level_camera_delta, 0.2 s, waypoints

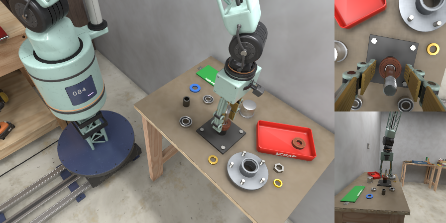R 210 718 537, 0 100 0, -72 0 -69, 68. Base. Camera 805, 0 78 63, 100 0 0

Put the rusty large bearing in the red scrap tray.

R500500500500500500460 B500500500
